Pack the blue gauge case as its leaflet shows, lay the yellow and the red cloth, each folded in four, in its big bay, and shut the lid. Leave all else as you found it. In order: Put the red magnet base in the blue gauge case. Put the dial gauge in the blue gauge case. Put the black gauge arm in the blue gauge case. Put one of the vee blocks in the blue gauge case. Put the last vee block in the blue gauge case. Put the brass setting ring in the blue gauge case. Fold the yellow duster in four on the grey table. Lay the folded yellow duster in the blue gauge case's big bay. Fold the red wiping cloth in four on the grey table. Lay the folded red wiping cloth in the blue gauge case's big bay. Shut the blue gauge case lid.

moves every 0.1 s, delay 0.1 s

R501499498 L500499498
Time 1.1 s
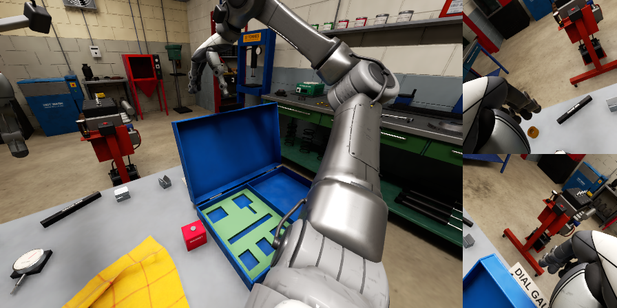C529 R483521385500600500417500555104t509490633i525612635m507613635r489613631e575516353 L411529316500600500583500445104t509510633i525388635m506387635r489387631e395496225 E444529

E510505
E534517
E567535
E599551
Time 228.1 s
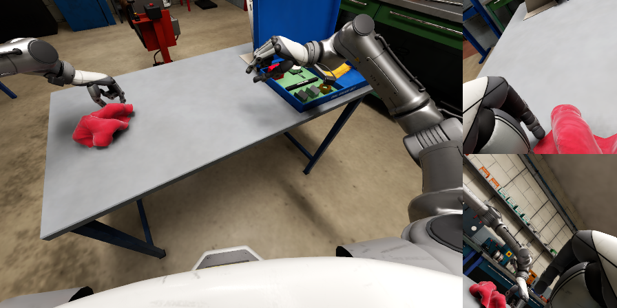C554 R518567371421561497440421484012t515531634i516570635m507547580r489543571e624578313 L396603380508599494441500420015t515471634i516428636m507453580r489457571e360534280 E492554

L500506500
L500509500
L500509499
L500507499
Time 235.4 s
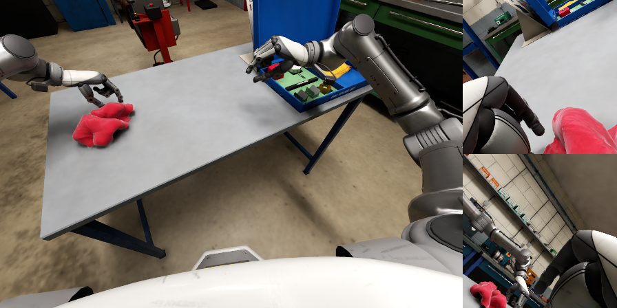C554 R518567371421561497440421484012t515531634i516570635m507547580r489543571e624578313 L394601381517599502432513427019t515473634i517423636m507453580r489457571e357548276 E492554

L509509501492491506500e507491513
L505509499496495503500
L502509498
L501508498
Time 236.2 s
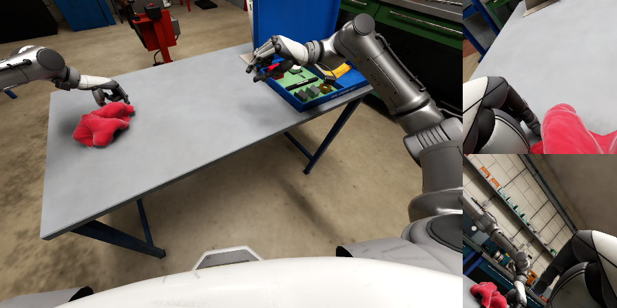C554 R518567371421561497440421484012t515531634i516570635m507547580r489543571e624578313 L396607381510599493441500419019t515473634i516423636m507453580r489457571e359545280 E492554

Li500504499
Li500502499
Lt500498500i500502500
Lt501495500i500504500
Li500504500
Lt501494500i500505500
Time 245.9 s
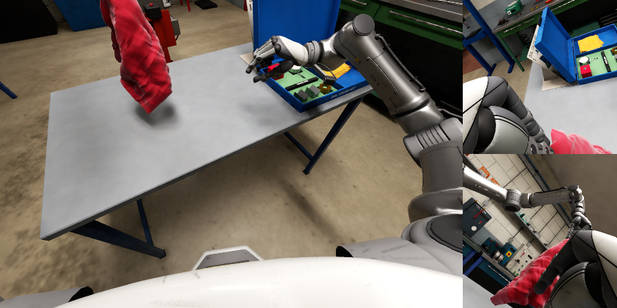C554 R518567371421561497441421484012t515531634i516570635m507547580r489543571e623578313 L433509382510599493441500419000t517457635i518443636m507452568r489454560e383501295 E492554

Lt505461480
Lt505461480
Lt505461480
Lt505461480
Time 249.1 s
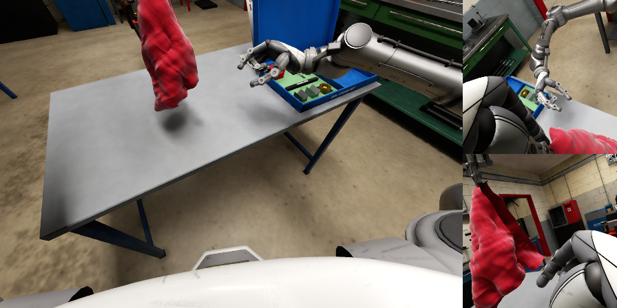C554 R513564365417542463448467579027t514521634i517581635m507547580r489543571e635552308 L460504372493600498400493501000t517456635i518443636m507452568r489454560e408497310 E492554

R496497496481506498500 L516497492501517502500t505461480
R497498496484506499500 L514497493501514501500t505461480
R498498497488504499500 L509498494501510501500t505461480
R498498497493502499500 L505498496501506501500t505462480
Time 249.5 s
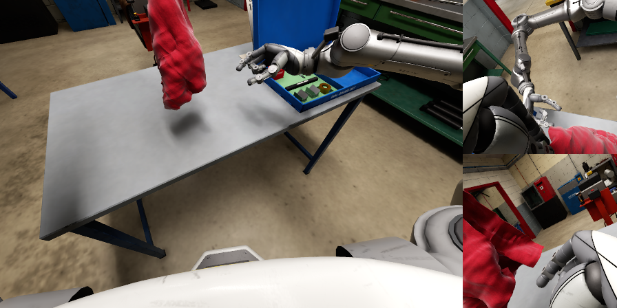C554 R512563364414533460456493590027t514521634i517581635m507547580r489543571e635539307 L467503370491600502404490525000t517456635i518442636m507452568r489454560e418496313 E492554

R498499498497501499500 L501499497500503500500t505462480
L500499498500501500500t505462480
Lt505462480
Lt505462480
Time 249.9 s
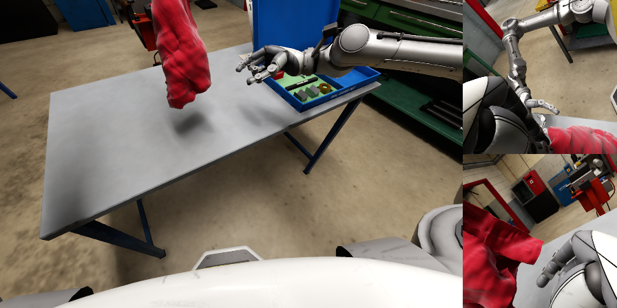C554 R511563364414531460458500591027t514521634i517581635m507547580r489543571e635536307 L469502369490599503406490531000t517456635i518442636m507452568r489454560e420496313 E492554

Lt505462480
Lt505462480
L498500497t505462480
L497500497t505462480
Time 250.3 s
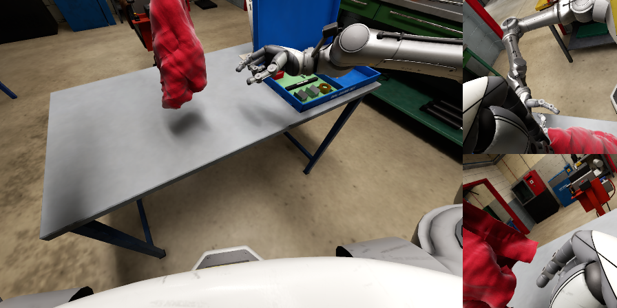C554 R511563364414531460458500591027t514521634i517581635m507547580r489543571e635536307 L469502369490599503406489531000t517456635i518442636m507452568r489454560e420496313 E492554

Lt505462480
Lt505462480
Lt505462480
Lt505462480
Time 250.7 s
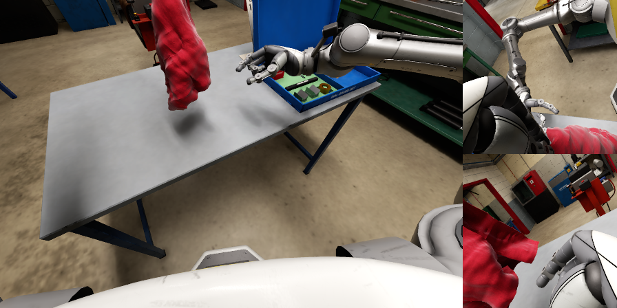C554 R511563364414531460458500591027t514521634i517581635m507547580r489543571e635536307 L468502369490599503406489531000t517456635i518442636m507452568r489454560e420496313 E492554

Lt505462480
Lt505462480
Lt505462480
Lt505462480
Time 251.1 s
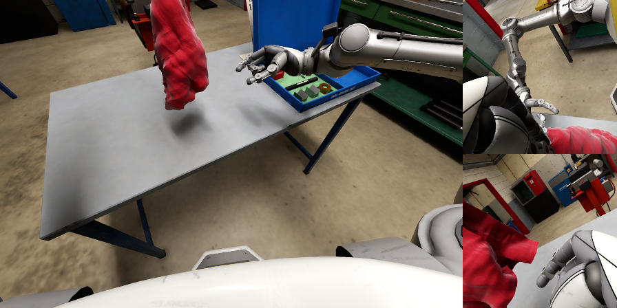C554 R511563364414531460458500591027t514521634i517581635m507547580r489543571e635536307 L469502369490599503406489531000t517456635i518442636m507452568r489454560e420496313 E492554

Lt505462480
Lt505462480
Lt505462480
Lt505462480
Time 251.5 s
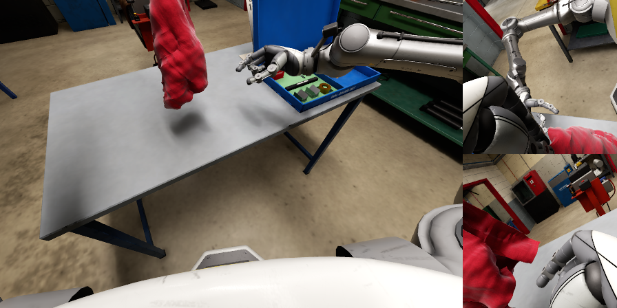C554 R511563364414531460458500591027t514521634i517581635m507547580r489543571e635536307 L469502369490599503406489531000t517456635i518442636m507452568r489454560e420496313 E492554

Lt505462480
Lt505462480
Lt505462480
Lt505462480
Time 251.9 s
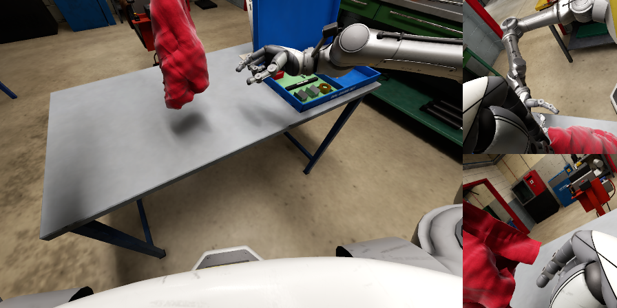C554 R511563364414531460458500591027t514521634i517581635m507547580r489543571e635536307 L469502369490599503406489531000t517456635i518442636m507452568r489454560e420496313 E492554

Lt505462480
Lt505462480
Lt505462480
Lt505462480
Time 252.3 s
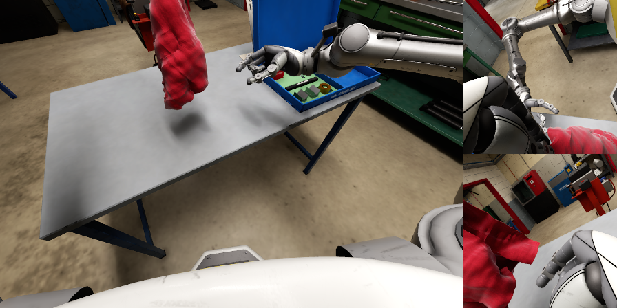C554 R511563364414531460458500591027t514521634i517581635m507547580r489543571e635536307 L469502369490599503406489531000t517456635i518442636m507452568r489454560e420496313 E492554

Lt505462480i508539478
Lt505462480
Lt505462480
Lt505462480
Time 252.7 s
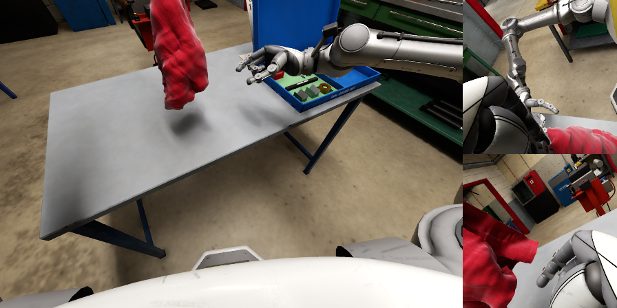C554 R511563364414531460458500591027t514521634i517581635m507547580r489543571e635536307 L469502369490599503406489531000t517456635i518442636m507452568r489454560e420496313 E492554

Lt505462480
Lt505462480
Lt505462480
Lt505462480
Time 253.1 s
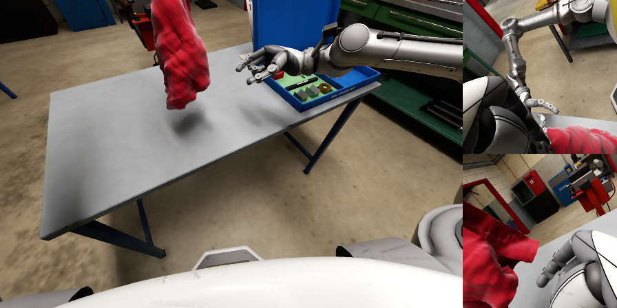C554 R511563364414531460458500591027t514521634i517581635m507547580r489543571e635536307 L469502369490599503406489531000t517456635i518442636m507452568r489454560e420496313 E492554

Lt505462480
Lt505462480
Lt505462480
Lt505462480
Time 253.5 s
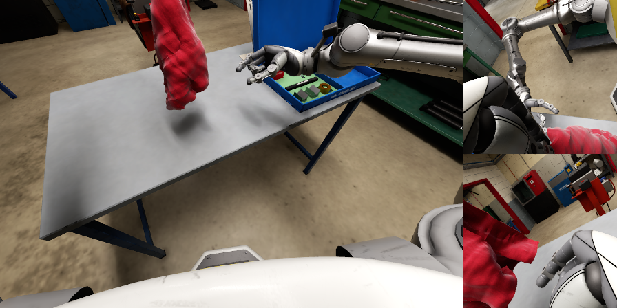C554 R511563364414531460458500591027t514521634i517581635m507547580r489543571e635536307 L469502369490599503406489531000t517456635i518442636m507452568r489454560e420496313 E492554

Lt505462480
Lt505462480
Lt505462480
Lt505462480
R498499499 Lt505462480
R495499504500499500500 Lt505462480
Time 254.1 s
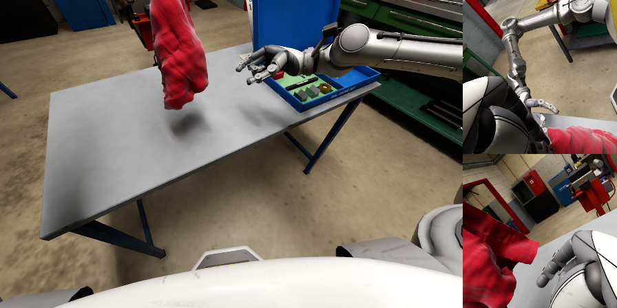C554 R511563364414531460458500591027t514521634i517581635m507547580r489543571e635536307 L469502369490599503406489531000t517456635i518442636m507452568r489454560e420496313 E492554

R491500512500497500500 Lt505462480
R484501525500494500500e478523528 Lt505462480
R477501537499491500500e466531539 Lt505462480
R472502545499489500500e452534545 Lt505462480
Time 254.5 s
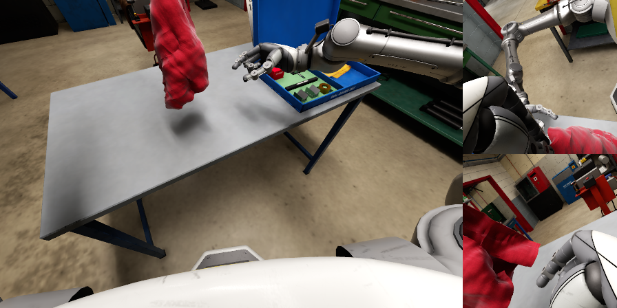C554 R508563370416531456453499588027t514521634i517581635m507547580r489543571e630541314 L469502369490599503406489531000t517456635i518442636m507452568r489454560e419496313 E492554

R471502547500489501500e443531545 Lt505462480
R470501545500489501500e439523540 Lt505462480
R470501542500489500500e431517537 Lt505462480
R469501533500490500500e432509530 Lt505462480
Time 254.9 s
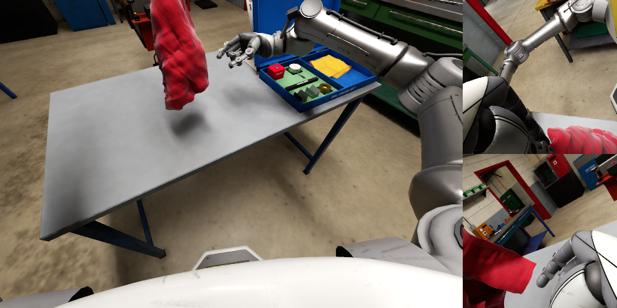C554 R496564389425529441438500579027t514521634i517581635m507547580r489543571e607553331 L469502369490599503405489531000t517456635i518442636m507452568r489454560e420496313 E492554

R468501523500492500500e435502524 Lt505462480
R469501514500493500500e440500518 Lt505462480
R471501509500493501500e442496513 Lt505462480
R475501502500494501500 Lt505462480
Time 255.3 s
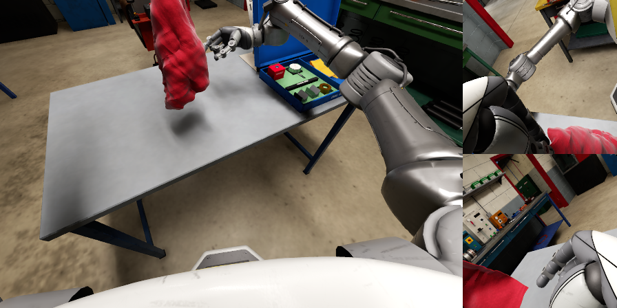C554 R484565400434528430428500569027t514521634i517581635m507547580r489543571e580556342 L469502369490599503406489531000t517456635i518442636m507452568r489454560e420496313 E492554

R481500494500495500500 Lt505462480
R487500488500496500500 Lt505462480
R490499485500497500500 Lt505462480
R492499484500498500500 Lt505462480
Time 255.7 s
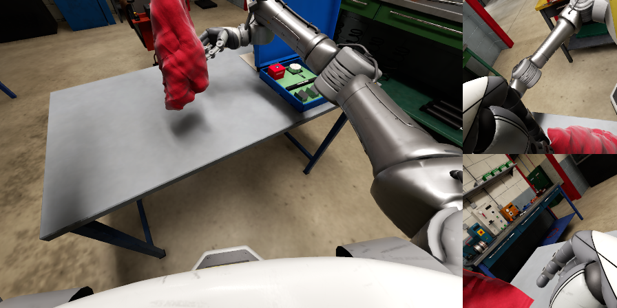C554 R475566399440527425422500562027t514521634i517581635m507547580r489543571e568555344 L469502369490599503406490531000t517456635i518442636m507452568r489454560e420496313 E492554

R493499484500498500500 Lt505462480
R494500487500498500500 Lt505462480
R496500491500498500500 Lt505462480
R498499494 Lt505462480
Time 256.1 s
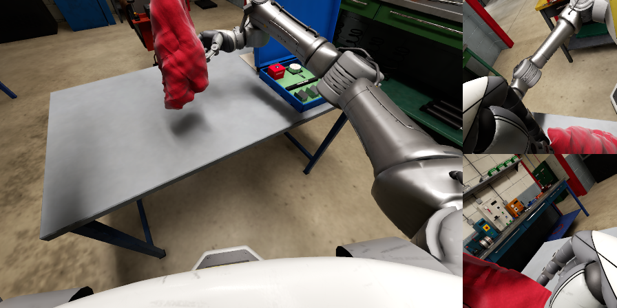C554 R472566393443527423420500560027t514521634i517581635m507547580r489543571e570557344 L469502369490599503406489531000t517456635i518442636m507452568r489454560e420496313 E492554

Lt505462480
Lt505462480
R500499499 Lt505462480
Lt505462480
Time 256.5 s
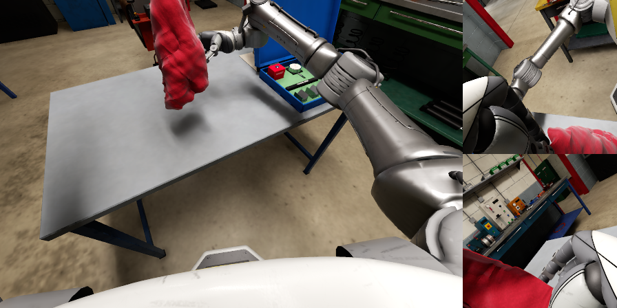C554 R471566392443527422419500559027t514521634i517581635m507547580r489543571e570557344 L469502369490599503406490531000t517456635i518442636m507452568r489454560e420496313 E492554

Rt500501500 Lt505462480
Rt501505500i500496500 Lt505462480
Lt505462480
Rt501504500i500496500 Lt505462480
Rt500503500i499496500 Lt505462480
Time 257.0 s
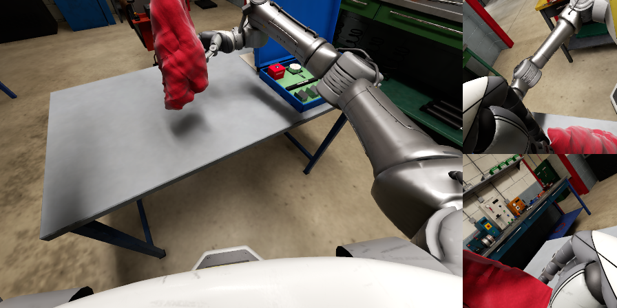C554 R471566392443527422419500559022t514524634i517578635m507547580r489543571e570557344 L469502369490599503406489531000t517456635i518442636m507452568r489454560e420496313 E492554

Rt500503500i499496500 Lt505462480
Rt501503500i500495500 Lt505462480
Rt500503500i500495500 Lt505462480
Rt500503500i500495500 Lt505462480
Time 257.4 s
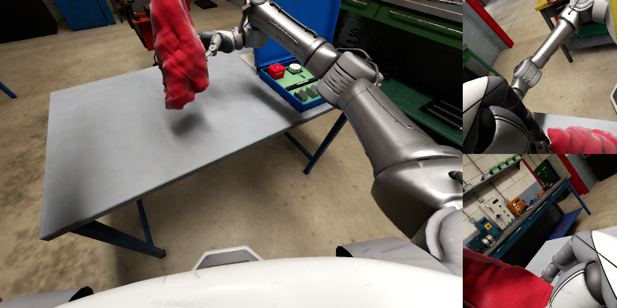C554 R471566392443527422419500559016t515528634i516573635m507547580r489543571e570557344 L469502369490599503406489531000t517456635i518442636m507452568r489454560e420496313 E492554

Rt500503500i500495500 Lt505462480
Rt500504500i500495500 Lt505462480
Ri501494500 Lt505462480
Rt501504500i501494500 Lt505462480
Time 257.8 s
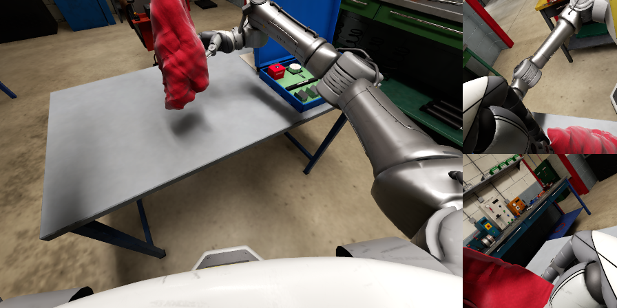C554 R471566392443527422419500559010t515532634i517567636m507547580r489543571e570557344 L469502369490599503406489531000t517456635i518442636m507452568r489454560e420496313 E492554

Rt501504500i501494500 Lt505462480
Ri500494500 Lt505462480
Rt500504500i500494500 Lt505462480
Rt501504500i501494499 Lt505462480
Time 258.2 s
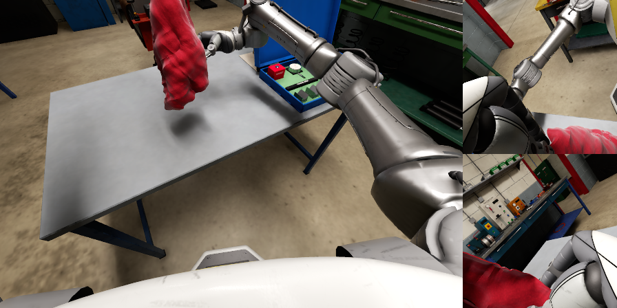C554 R471566392443527422419500559001t516536634i518560636m507547580r489543571e570557344 L469502369490599503406489531000t517456635i518442636m507452568r489454560e420496313 E492554

Rt501504500i501494498 Lt505462480
Rt501504501i501495499 Lt505462480
Rt501505500 Lt505462480
Rt501507500 Lt505462480
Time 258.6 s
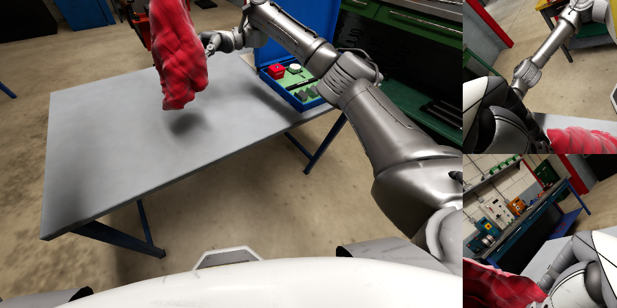C554 R471566392443527422419500559000t517539635i518555635m507547580r489543571e570557344 L469502369490599503406489531000t517456635i518442636m507452568r489454560e420496313 E492554

Rt501508499 Lt505462480
Rt502514495i502488496m500500499r500500499 Lt505462480
Rt503528488i504474488m500500496r500500497 Lt505462480
Rt505539480i507462479 Lt505462480
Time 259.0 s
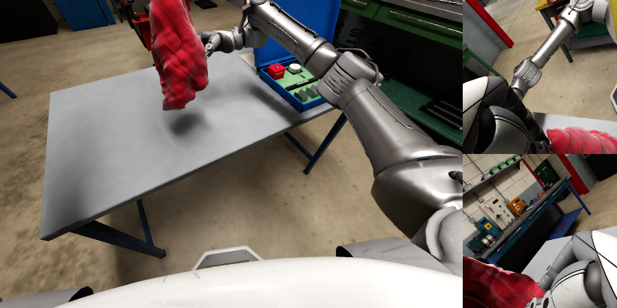C554 R471566392443527422419500559000t517541636i518556636m507547580r489543571e570557344 L469502369490599503406489531000t517456635i518442636m507452568r489454560e420496313 E492554

Rt505540480i507463478m500500497r500500497 Lt505462480
Rt505540480m500500497r500500497 Lt505462480
Rt505540479m500500497r500500497 Lt505462480
Rt505540479m500500497r500500497 Lt505462480
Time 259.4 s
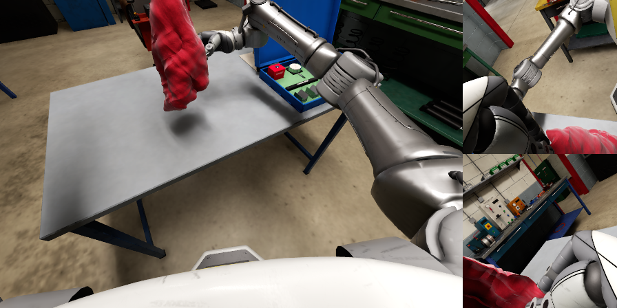C554 R471566392443527422419500559000t517541635i519555636m507547575r489544567e570557344 L469502369490599503406489531000t517456635i518442636m507452568r489454560e420496313 E492554

Rt505540479m500500497r500501497 Lt505462480
Rt505540480m500500497r500501497 Lt505462480
Rt505540480m500500497r500501497 Lt505462480
Rt505540480m500500497r500501498 Lt505462480
